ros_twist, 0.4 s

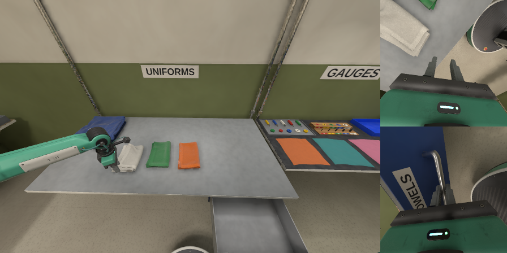R 157 -333 680, 72 -3 -70, -70 1 -72, 12. L 502 371 989, 0 1 -100, -91 -42 0, 34. Base. Head 0 40. Camera 140 -1 1562, 76 0 -64, 0 -100 0

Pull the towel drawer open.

right_twist: {linear: {x: -0.025, y: 0.001, z: 0.000}, angular: {x: 0.00, y: 0.00, z: 0.00}}
right_gripper: {position: 0.000}
left_twist: {linear: {x: 0.000, y: 0.000, z: 0.000}, angular: {x: 0.00, y: 0.00, z: 0.00}}
left_gripper: {position: 0.034}
cmd_vel: {linear: {x: 0.000, y: 0.000}, angular: {z: 0.000}}
head: {pan: 0.00, tilt: 0.00}
